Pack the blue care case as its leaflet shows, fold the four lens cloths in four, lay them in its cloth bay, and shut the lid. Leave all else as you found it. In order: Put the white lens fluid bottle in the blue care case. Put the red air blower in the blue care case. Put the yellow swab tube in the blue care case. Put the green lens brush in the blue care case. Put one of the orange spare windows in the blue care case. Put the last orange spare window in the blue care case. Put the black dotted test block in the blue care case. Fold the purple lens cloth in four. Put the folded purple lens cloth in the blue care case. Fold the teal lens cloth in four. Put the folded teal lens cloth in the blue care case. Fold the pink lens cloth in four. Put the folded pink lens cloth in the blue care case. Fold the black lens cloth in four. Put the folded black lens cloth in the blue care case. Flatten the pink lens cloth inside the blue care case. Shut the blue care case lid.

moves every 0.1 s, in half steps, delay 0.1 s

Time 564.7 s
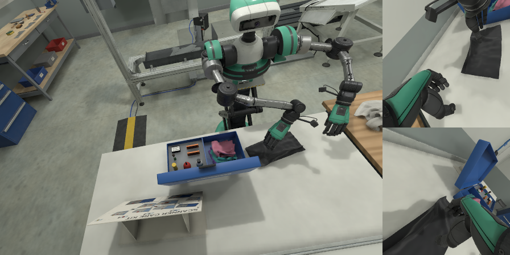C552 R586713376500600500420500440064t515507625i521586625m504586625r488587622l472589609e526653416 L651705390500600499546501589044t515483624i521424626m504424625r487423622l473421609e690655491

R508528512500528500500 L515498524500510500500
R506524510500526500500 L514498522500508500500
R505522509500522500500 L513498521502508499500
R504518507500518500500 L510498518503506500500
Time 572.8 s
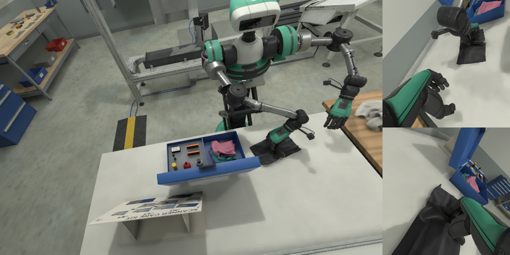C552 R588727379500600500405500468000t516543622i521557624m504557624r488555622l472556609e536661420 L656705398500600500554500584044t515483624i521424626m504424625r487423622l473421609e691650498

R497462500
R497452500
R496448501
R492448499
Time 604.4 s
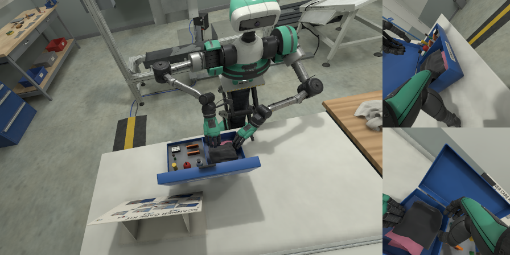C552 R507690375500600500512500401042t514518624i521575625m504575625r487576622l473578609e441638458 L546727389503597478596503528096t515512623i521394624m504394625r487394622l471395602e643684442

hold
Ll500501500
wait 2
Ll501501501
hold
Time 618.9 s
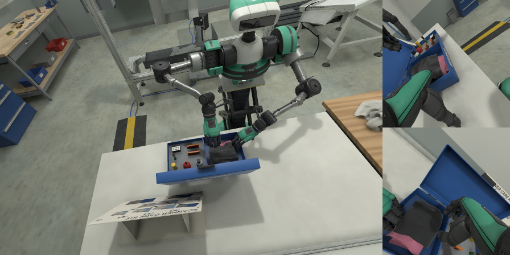C552 R506690375500600500512500401042t514518624i521575625m504575625r487576622l473578609e441638458 L546727391498600503598501518096t515512623i521394624m504394625r487394622l472396603e639682440

Ll499498499
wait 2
Ll500501501
Ll500502501
Ll500502501
Ll500502501
Ll500502501
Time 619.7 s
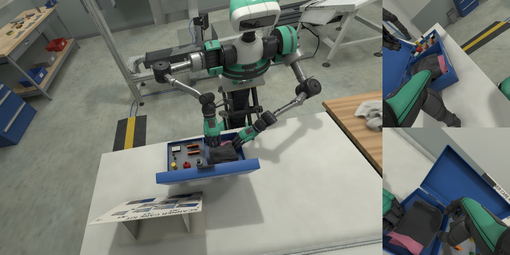C552 R507690375500600500512500401042t514518624i521575625m504575625r487576622l473578609e441638458 L546727391499600503598501519096t515512623i521394624m504393625r487394622l472397602e639683440

hold
hold
hold
hold
Lm501501500
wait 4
Ll501500500
hold
hold
Lm500501501
hold
Ll499501500
hold
Ll499501501
Ll500502502
Lm500502500l500500501
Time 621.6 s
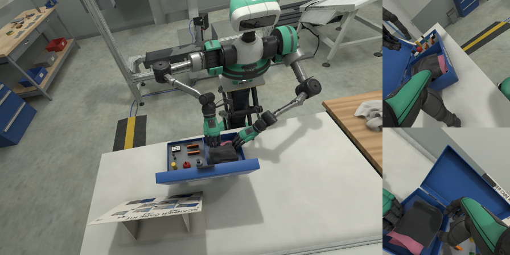C552 R507690375500600500512500401042t514518624i521575625m504575625r487576622l473578609e440638458 L546727391498600503598501519096t515512623i521394624m504393626r487394622l472396602e639683440

Ll501502501
Lm500500499l501501500
hold
Lm500499500
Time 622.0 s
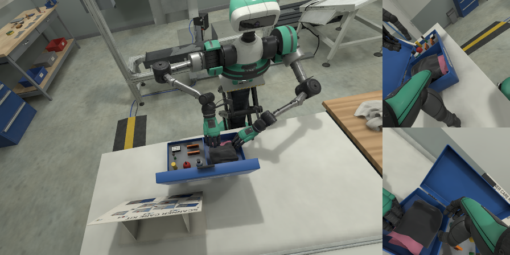C552 R506690375500600500512500401042t514518624i521575625m504575625r487576622l473578609e440638458 L546727391499600503598501518096t515512623i521394624m504395625r487394622l472397603e638682440

hold
Ll499499499
hold
Ll499498499
hold
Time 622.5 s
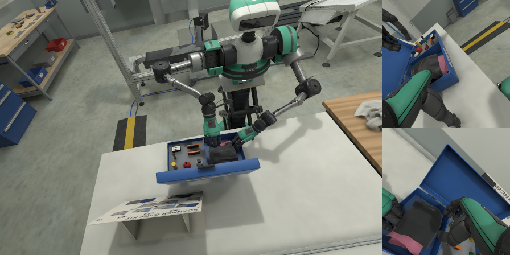C552 R506690375500600500512500401042t514518624i521575625m504575625r487576622l473578609e441638458 L546727391499600503598501518096t515512623i521394624m504394625r487394622l472397603e639682440

hold
hold
hold
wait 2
Ll500501501
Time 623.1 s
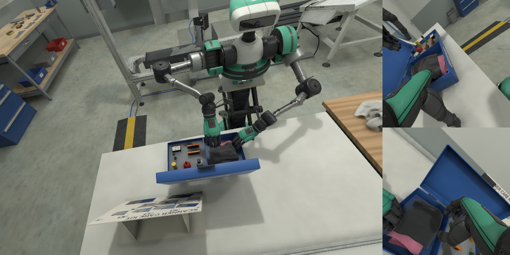C552 R507690375500600500512500401042t514518624i521575625m504575625r487576622l473578609e441638458 L546727391499600503598501519096t515512623i521394624m504394625r487394622l472395602e639683440

Ll500502501
hold
Ll500502501
Ll500502502
hold
Ll500502501
Ll500501500
hold
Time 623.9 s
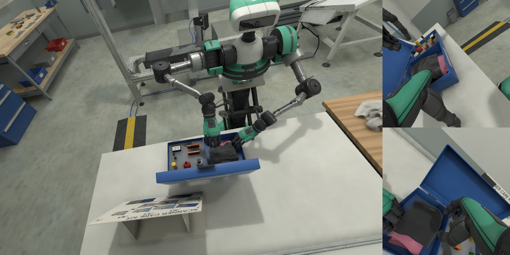C552 R506690375500600500512500401042t514518624i521575625m504575625r487576622l473578609e440638458 L546727391499600503598501518096t515512623i521394624m504394625r487394622l472398603e639682440

hold
Ll500498499
hold
Ll499497498
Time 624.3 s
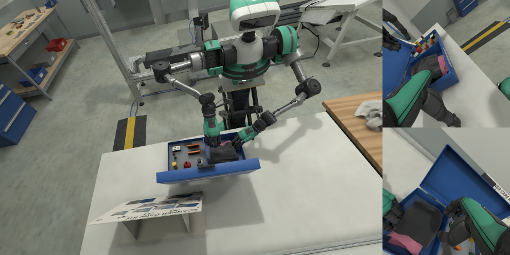C552 R507690375500600500512500401042t514518624i521575625m504575625r487576622l473578609e441638458 L546727392499600503598501518096t515512623i521394624m504394625r487394622l472396603e639683440

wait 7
Lm500499500
Ll500498499
hold
hold
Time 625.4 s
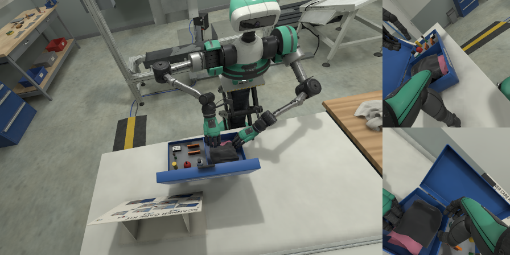C552 R507690375500600500512500401042t514518624i521575625m504575625r487576622l473578609e441638458 L546727391499600503598501518096t515512623i521394624m504394625r487394622l472395602e639683440

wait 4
Lm500501500
Ll500501501
hold
Ll500502501
hold
L500500500499502496500l500502501
L500498497498504494500l500502501
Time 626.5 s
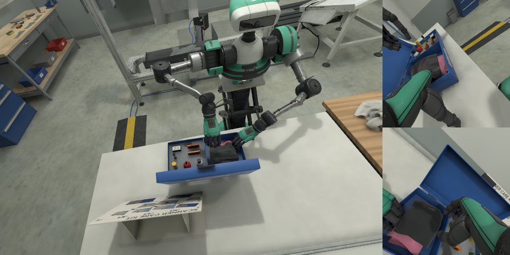C552 R507690375500600500512500401042t514518624i521575625m504575625r487576622l473578609e441638458 L547727391499600503598500518096t515512623i521394624m504393625r487394622l472396602e639682440

L499496496498506491500m501502500l500500501
L499494496498506491500
L497494497498506491500l500499499
L497494497499506493500m500501501
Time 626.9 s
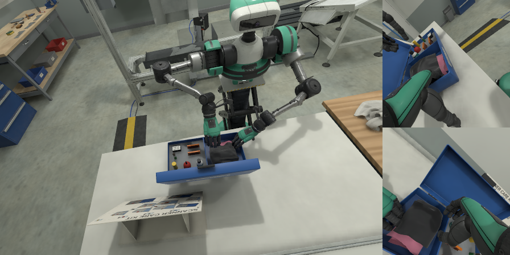C552 R507690375500600500512500401042t514518624i521575625m504575625r487576622l473578609e441638458 L547726391504600501599496515096t515512623i521394624m505394625r487394622l472397603e637680438

L497494497499506493500
L500494497498504494500
L500494497498504494500m499499500
L499496498
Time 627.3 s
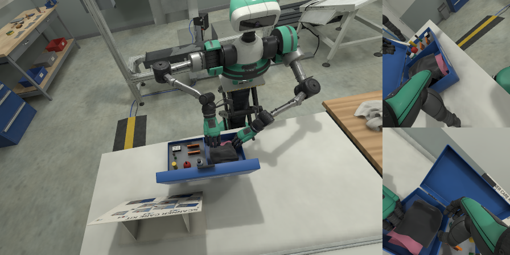C552 R507690375500600500512500401042t514518624i521575625m504575625r487576622l473578609e441638458 L547725390509600500599491511096t515512623i521394624m505394626r487394622l473399604e635679437

L499498498499502498500
hold
hold
hold
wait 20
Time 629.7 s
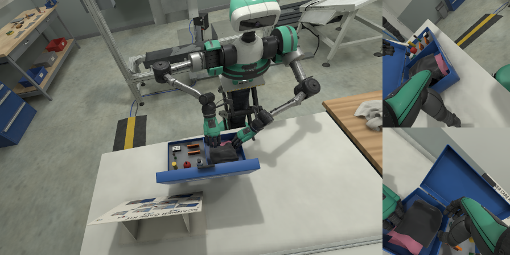C552 R507690375500600500512500401042t514518624i521575625m504575625r487576622l473578609e441638458 L546725390510599499599490510096t515512623i521394624m504394626r487394622l473398603e634678436

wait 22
L500502500
L500504500
L500506500
hold
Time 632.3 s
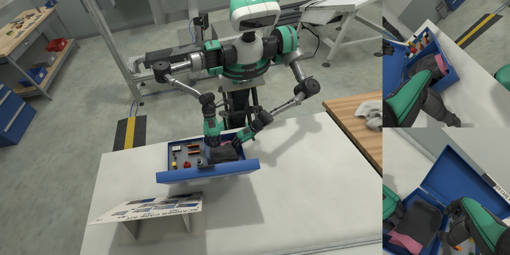C552 R507690375500600500512500401042t514518624i521575625m504575625r487576622l473578609e441638458 L546726390510600499599491510096t515512623i521394624m504394625r487394622l472397603e634679436

hold
hold
Lm501499500
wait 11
Lm500499499
hold
hold
Lm500499500
Lm500499501
hold
hold
hold
hold
L501502504
L501502507
